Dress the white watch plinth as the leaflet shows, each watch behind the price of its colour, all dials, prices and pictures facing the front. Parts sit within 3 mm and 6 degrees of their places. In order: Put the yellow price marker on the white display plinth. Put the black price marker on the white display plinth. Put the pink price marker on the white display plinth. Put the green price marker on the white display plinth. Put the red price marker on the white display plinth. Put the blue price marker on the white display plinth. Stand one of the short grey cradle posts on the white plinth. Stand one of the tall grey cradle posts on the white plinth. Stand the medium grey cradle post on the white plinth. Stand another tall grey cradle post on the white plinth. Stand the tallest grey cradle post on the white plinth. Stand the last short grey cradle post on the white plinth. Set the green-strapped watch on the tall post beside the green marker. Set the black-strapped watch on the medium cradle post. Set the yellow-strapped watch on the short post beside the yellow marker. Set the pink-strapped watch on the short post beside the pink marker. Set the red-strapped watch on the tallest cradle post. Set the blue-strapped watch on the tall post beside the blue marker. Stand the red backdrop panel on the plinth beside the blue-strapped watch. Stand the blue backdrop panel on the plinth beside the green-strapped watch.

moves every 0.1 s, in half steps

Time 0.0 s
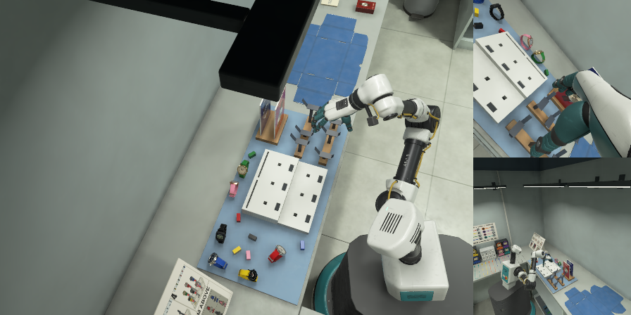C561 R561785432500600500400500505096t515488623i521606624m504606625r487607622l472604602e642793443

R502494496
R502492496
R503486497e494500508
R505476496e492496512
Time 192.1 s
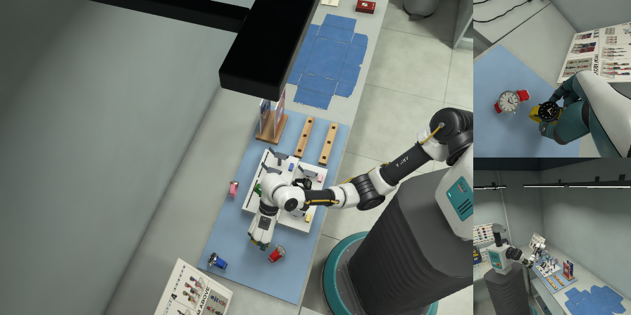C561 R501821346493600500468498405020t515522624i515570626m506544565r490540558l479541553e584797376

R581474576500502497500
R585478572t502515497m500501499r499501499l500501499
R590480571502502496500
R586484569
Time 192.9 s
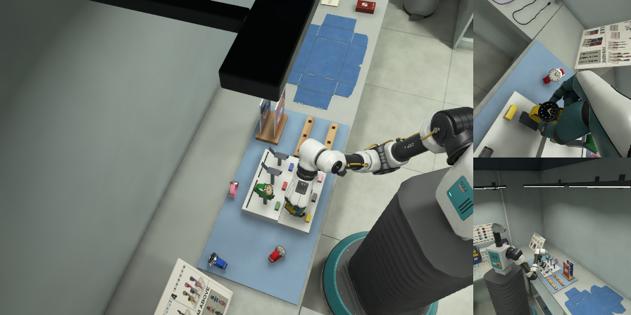C561 R532817374494600502465500406020t516522624i515570625m506545562r490543556l478542551e606807411

R508508506
R502500499502500499500
hold
R500498497
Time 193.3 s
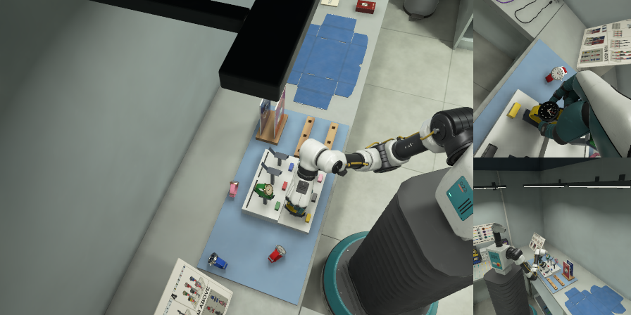C561 R532818375495600503465501406020t516522624i515570625m506545562r490543556l478542551e608807413

R500500497
R499502498502498499500
R499504498502496499500t499515497
R499506498502494499500
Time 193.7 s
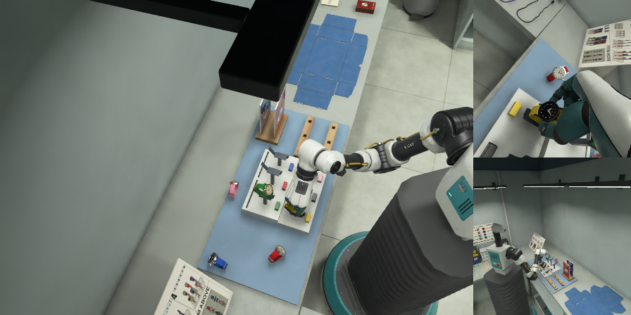C561 R532819375496600503466502406021t515522624i515570625m506545562r490543556l478542551e607807413

R500508497
R500508497
R500508497
R502506499
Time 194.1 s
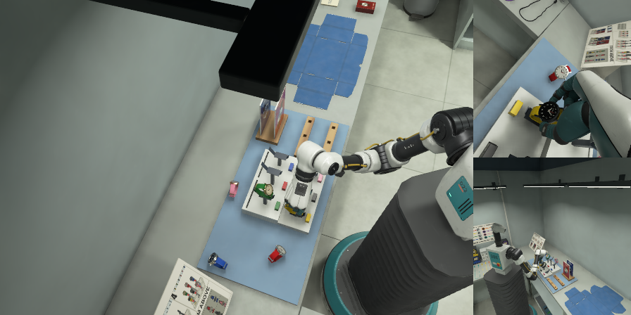C561 R532821375496600503468502405021t514522624i515570625m506545562r490543556l478542551e607808412

R502504499
hold
hold
hold
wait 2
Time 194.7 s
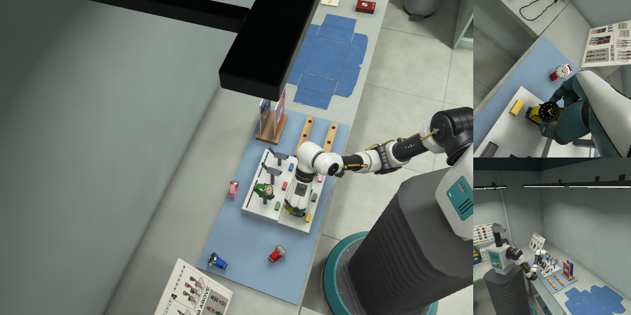C561 R532822375496600503468502405021t514522624i515570625m506545562r490543556l478542551e608808412

R500498497t502515497
hold
R500498497
hold
hold
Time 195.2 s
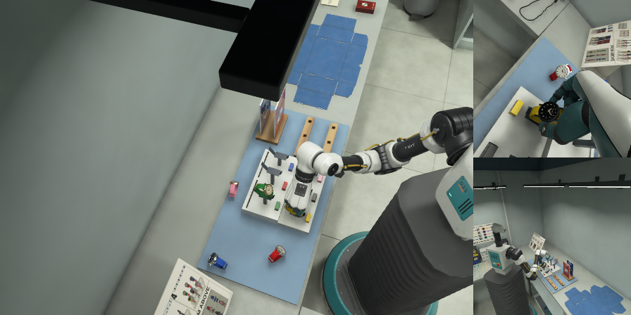C561 R532822375496600504468502405021t515522624i515570625m506545562r490543556l478542551e608808412

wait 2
R500496497
R500494497500502500500
R503494497499504498500
R503496497497504500500
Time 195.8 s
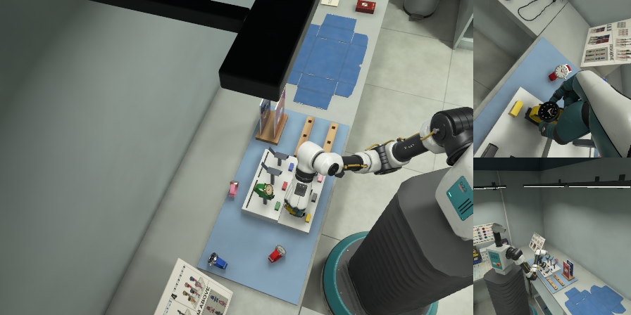C561 R532822374497600503466502406021t515522624i515570625m506545562r490543556l478542551e608808412

R503500497
R502502499500502500500
hold
hold
Rt501512498i502490498
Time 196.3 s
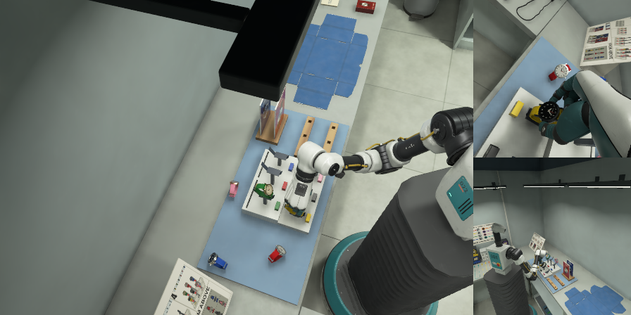C561 R532822374497600503465501406020t515522624i515570625m506545562r490543556l478542551e608808412

Rt500504499i500497499
Rt500499500i500501500
Rt500496500i500503500
Rt500495500i500504500
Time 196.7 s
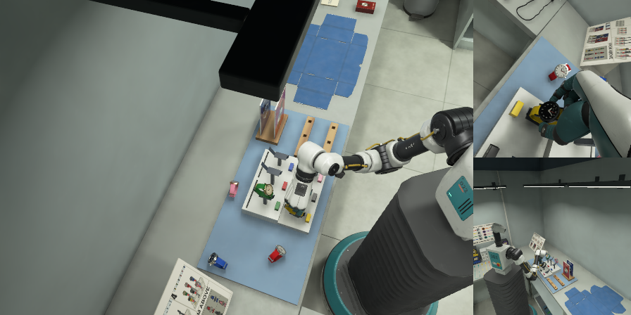C561 R532822375497600503465501406023t515520624i515572625m506545562r490543556l478542551e608808412

Rt500494500i500506500m500499505r500500503l501498502
Rt500497500m500498507r500499504l500499503
Rm500499508r500498507l501498506
Rm500500506l500500504
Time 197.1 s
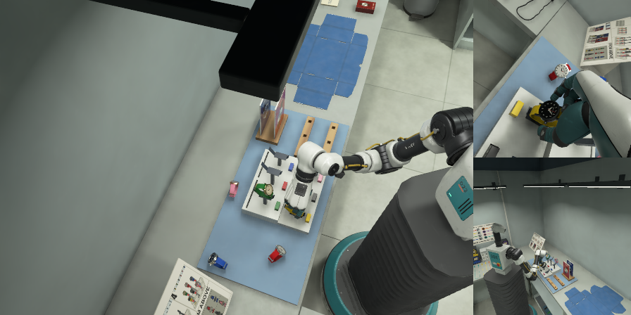C561 R532822375497600503465501406030t515516624i515578625m506543569r490542560l478540554e609808412

Rm500500505r500500503l500500502
Rr500500502l500500502
Rr500500502
Rr500499503
R502496499t500502500i500499500l501499502
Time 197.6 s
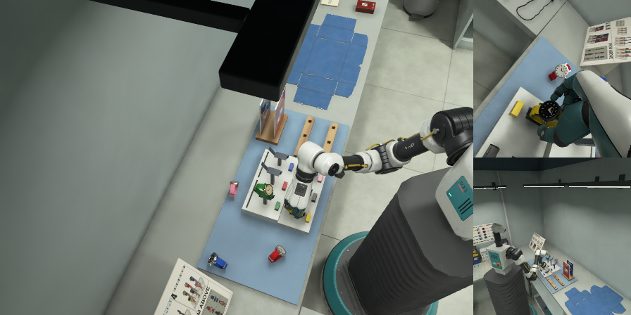C561 R532822375497600503465501406030t515516624i515578625m506543574r490541565l478540558e609808412

R500482497t500501500
R496466498500502500500
R481450503496508498500
R467440510493516498500
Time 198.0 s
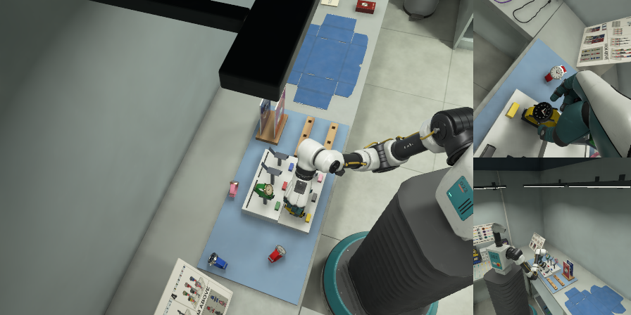C561 R531818375497600502464501407029t515517624i515577625m506543574r490540566l479539560e605806414

R446430517489526496500
R432428522483534496500
R420428527480540496500
R418436531479544494500
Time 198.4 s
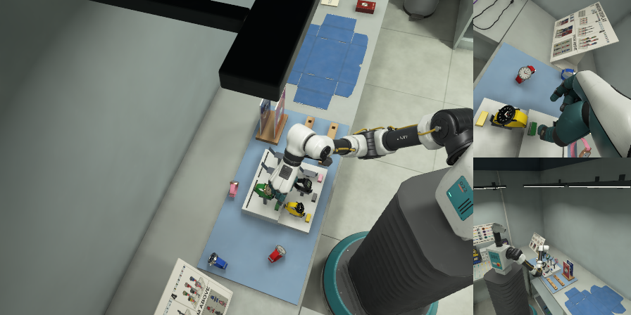C561 R517803379500600492443493418028t515517624i515577625m506543574r490540566l479539560e594798423

R420452539479546491500
R427472547479548491500
R429496553481552490500
R434520555480554489500
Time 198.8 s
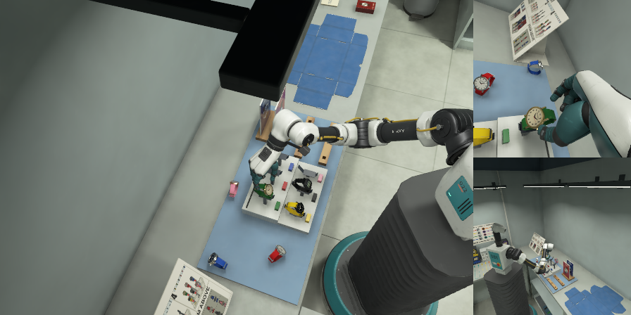C561 R501797389501597477418488444028t515517624i515577625m506543574r490540566l479539560e588791428

R435542553480558489500
R435558550480560489500
R436568545478560487500
R437574544478560487500
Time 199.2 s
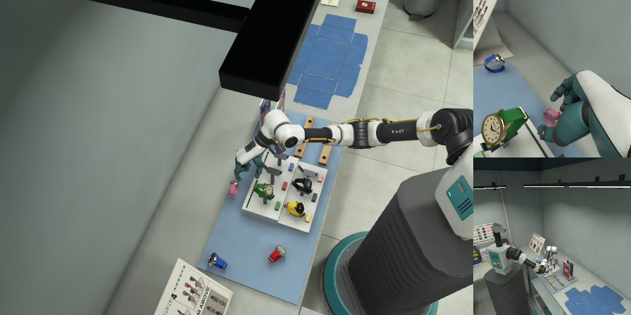C561 R486807399498592461402491485028t515517624i515577625m506543574r490540566l479539560e587792427

R442576540480556489500
R449574533484550490500
R466560522489536494500
R484542509495522497500
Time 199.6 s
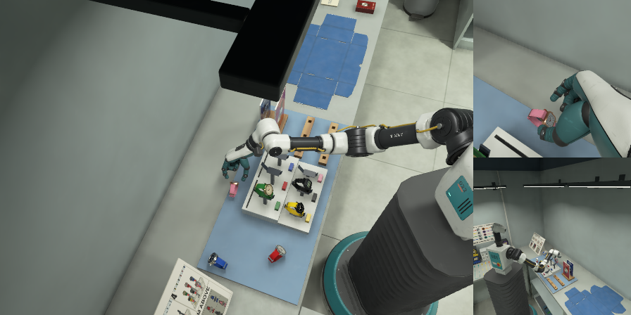C561 R475822406490587451402500519028t515517624i515577625m506543574r490540566l479539560e584793420

R495520504
R502504499
hold
hold
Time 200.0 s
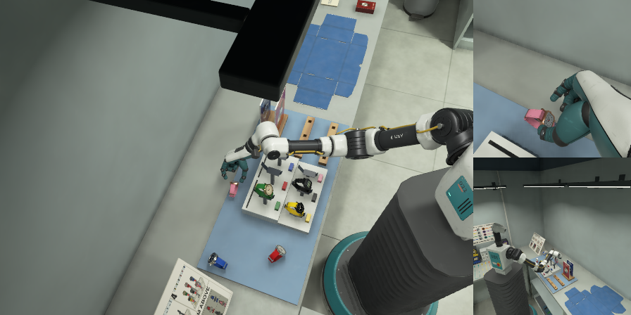C561 R474825407488587451403500524028t515517624i515577625m506543574r490540566l479539560e584793419

hold
R503514497
R504530499500502500500
R504536499
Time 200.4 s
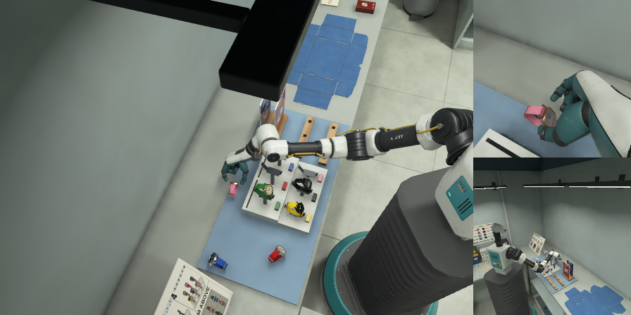C561 R474829407488587451403500524028t515517624i515577625m506543574r490540566l479539560e584794418

R502530499
R503520497
R503510497
hold
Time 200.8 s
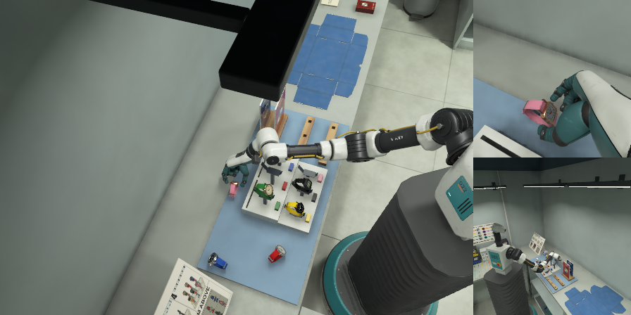C561 R474834407488587451403500525028t515517624i515577625m506543574r490540566l479539560e585795417

R502498499
hold
hold
Rt500505500i500495500
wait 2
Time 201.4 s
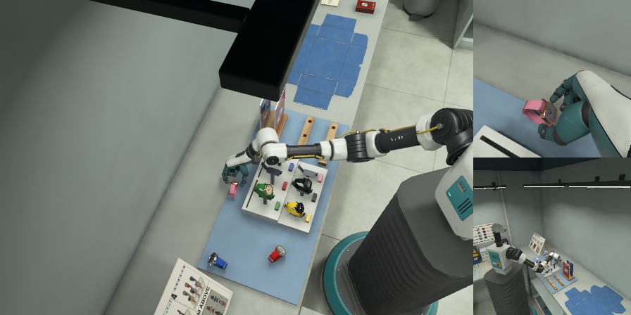C561 R474834407488587451403500525024t515520624i515574625m506543574r490540566l479539560e584795417

Rt500504500i500496500
Rt500504500i500496500
Rt500504500i500496500
Rt500504500i500496500
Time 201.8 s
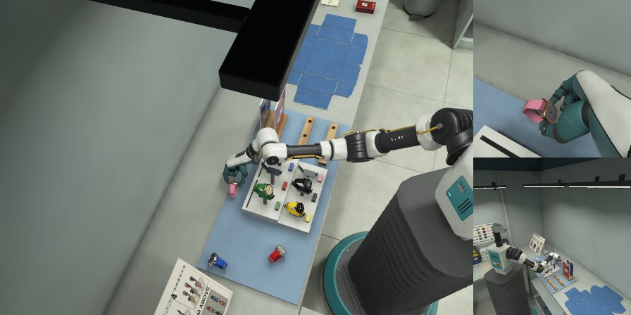C561 R474834407488587451403500525017t515524624i515570625m507543574r490540566l479539560e584795417

Rt500504500i500496500
Rt500501500i500499500
Rt500506499i501495499r500500499l500500499
Rt501511497i502489497m500500497r500500497l500500497
Rt501514496i502486496
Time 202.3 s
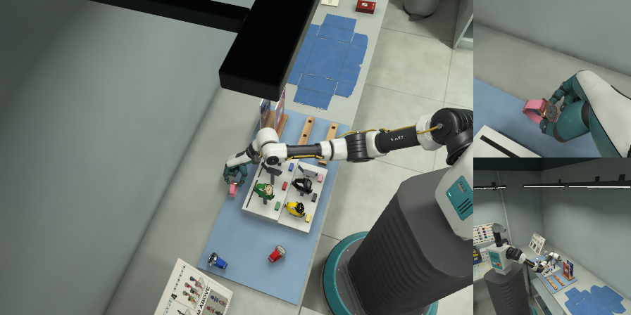C561 R474834407488587451403500525015t515526624i515568625m507543573r490540565l479539559e584795417

R504494499m500500497r500500497l501500497
R506478498500502500500t501514496i501486496m500500497r500500497l501501497
R508456501500508497500m500500497r500500497
R520428504503520495500m500500497r500500497l500500498
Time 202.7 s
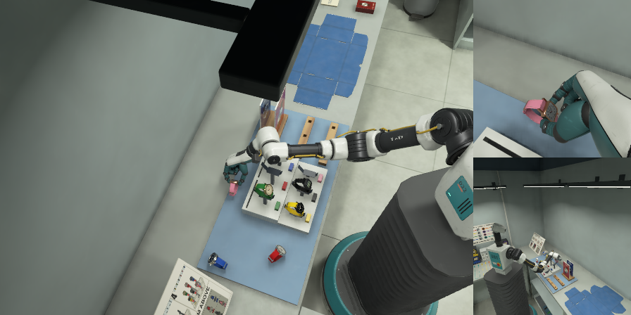C561 R475830407487587452404501527014t515527624i515567625m507544569r490540561l479540555e585795417

R532410507505532490500m500500497r500500497l500500498
R542398509506544492500
R548394509505552493500m500500497r500501497l500501498
R552394508505558496500
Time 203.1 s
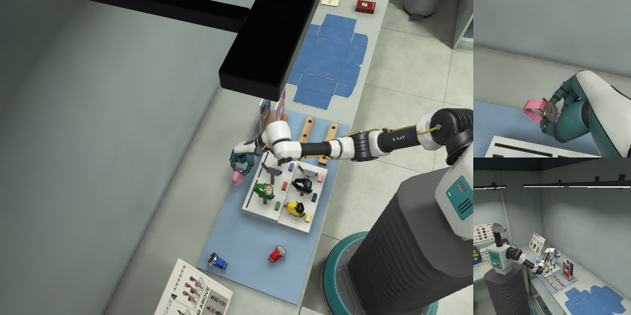C561 R481814409481589459413504549014t515527624i515567625m507544566r490540559l479540553e589797418

R553398507504562499500
R553408507504566505500m500501498r499501499l500501499
R552418508501566507500
R555430508499566511500
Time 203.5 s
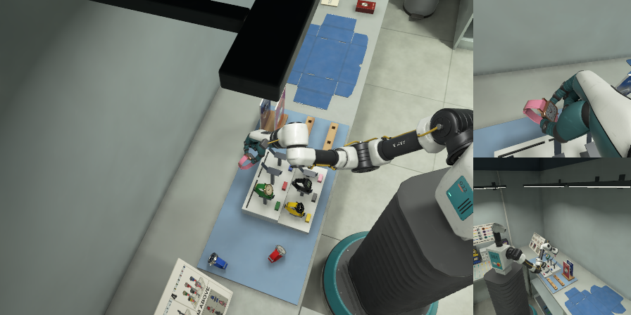C561 R492792412461589475448501586014t515527624i515567625m507544563r490541557l478541551e587799408

R553442507498562513500r500502499l500501500
R545460503498550510500
R535472501497538508500
R520486499498520504500
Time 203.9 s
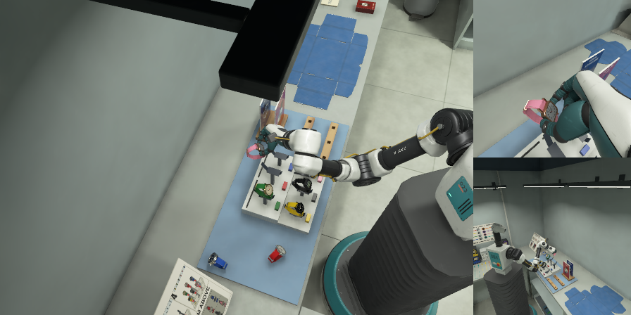C561 R500784414448585490483501598014t515527624i515567625m507545563r490543556l478542551e586800397

hold
hold
hold
B499500500
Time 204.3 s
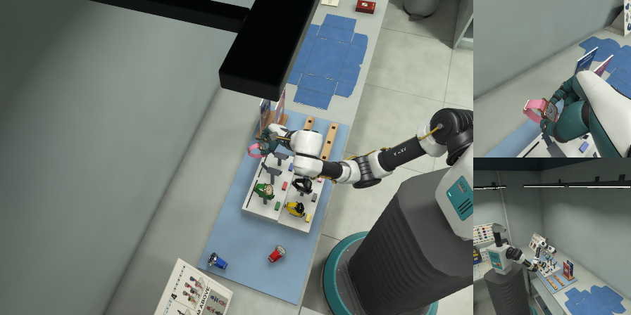C561 R501783414447585492486501599014t515527624i515567625m507545563r490543556l478542551e586800396

B492503500
R504496499 B478507500
B463511501
B452514501
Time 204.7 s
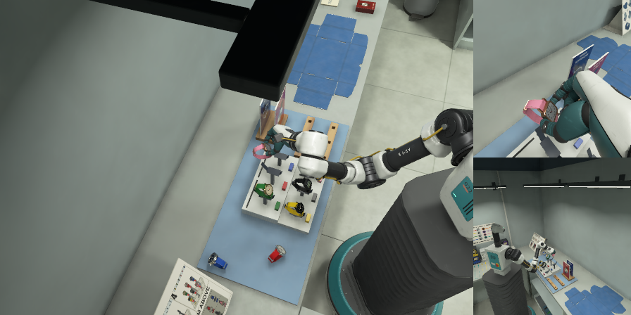C561 R508784413448585492485501599014t515527624i515567625m507545563r490543556l478542551e595800395

B446517501
B447516501
B454514500
B466510500
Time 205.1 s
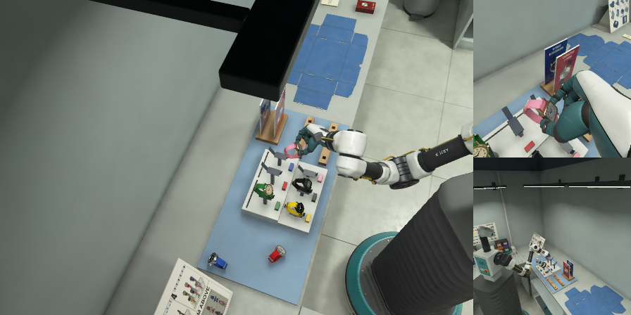C561 R534782412447584492485501599014t515527624i515567625m507545563r490543556l478542551e617800394

B482506500
hold
hold
hold
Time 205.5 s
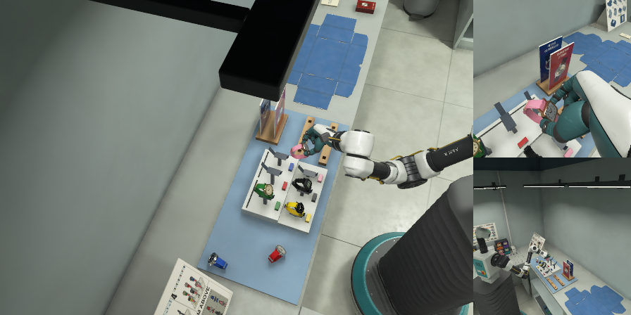C561 R537783412447585492485501599014t515527624i515567625m507545563r490543556l478542551e621800394

hold
hold
hold
hold
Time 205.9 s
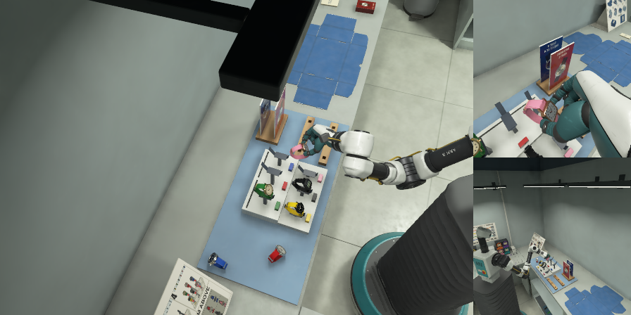C561 R537783412447585492485501599014t515527624i515567625m507545563r490543556l478542551e621800394

hold
hold
hold
R510514499500508500500
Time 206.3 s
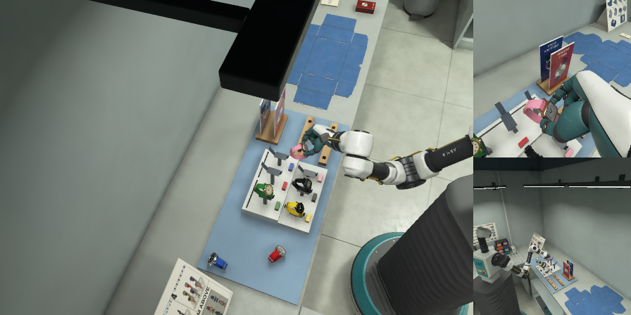C561 R536783412448585492485501599014t515527624i515567625m507545563r490543556l478542551e621800394

R518536500500518500500
R525558502500530500500
R530574504498538501500
R532584504500540503500
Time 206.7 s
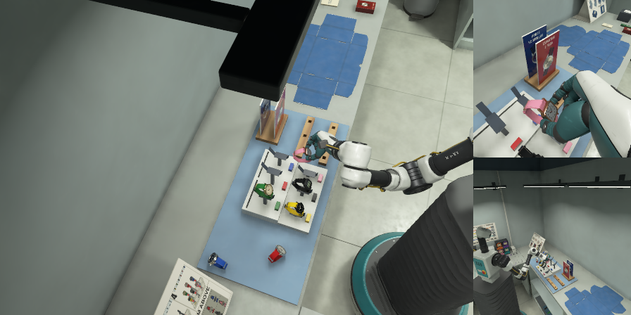C561 R541795413447585501504501600014t515527624i515567625m507545563r490543556l478542551e628804390

R534588503501540502500
R531582502501538502500
R525574502501532502500
R517558498500520500500
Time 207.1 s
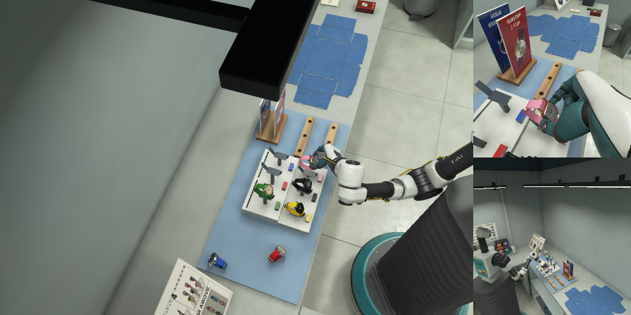C561 R547813414448584516531501595014t515527624i515567625m507545563r490543556l478542551e635807387

R510540499500510500500
R504518499500504500500
hold
hold
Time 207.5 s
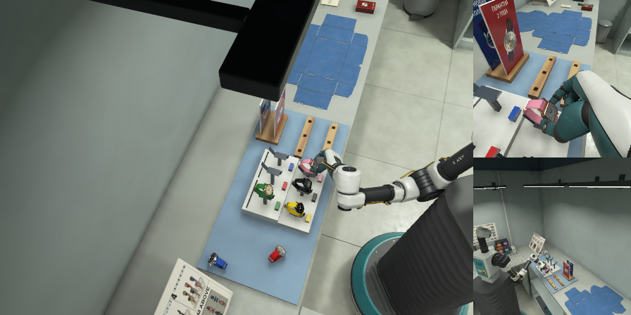C561 R548819414449584519535501594014t515527624i515567625m507545563r490543556l478542551e637808387

hold
hold
hold
R500502497504500499500
R498506494507502496500
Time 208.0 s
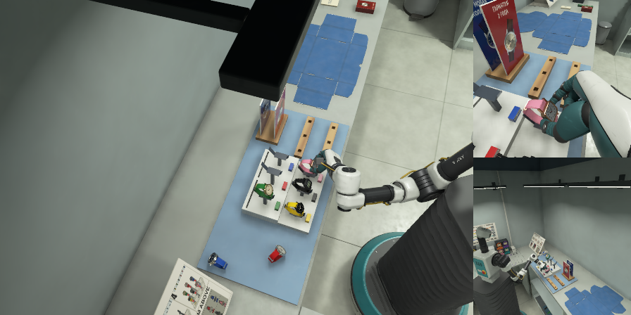C561 R548819414450584520535499594014t515527624i515567625m507545563r490543556l478542551e637808386

R499510493
R502508496
R503508500
R503504500
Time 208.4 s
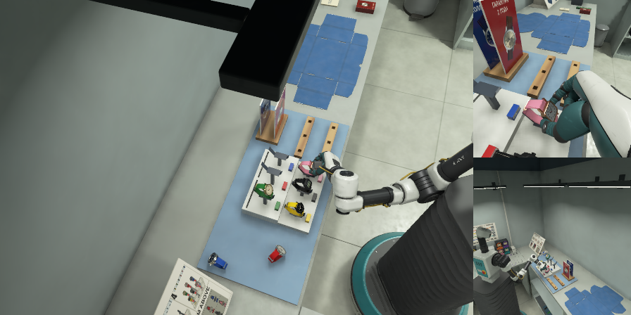C561 R547822414451584522536497593014t515527624i515567625m507545563r490543556l478542551e637808385

R502502499
hold
hold
hold
Rt500507499i501493499
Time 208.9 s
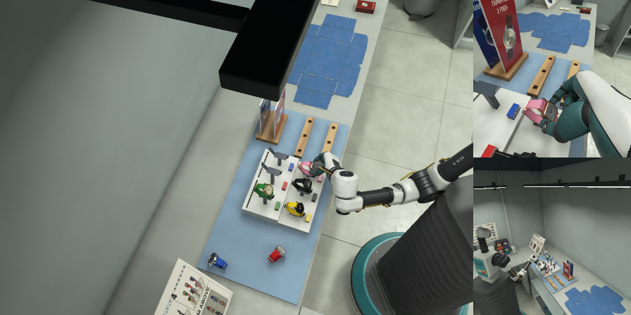C561 R547822414451584522536497593014t515527624i515567625m507545563r490543556l478542551e637808385

R502498499t499500500i500499500
Rt500498500i500502500
Rt500496500i500504500
Rt500493500i500506500m500499503r500499502l500499501
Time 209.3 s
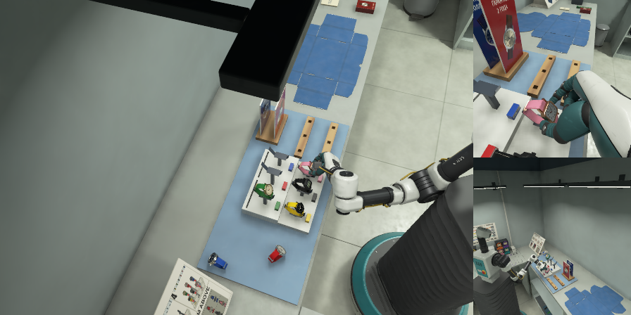C561 R547822414451584522536497593019t515524624i515571625m507545563r490543556l478542551e637808385

Ri500506500m500499506r500500504l501498505
Ri500503500m500498507r500499504l500499503
Rm500500506r500497504l501498505
Rm499500505r500498504l500499504
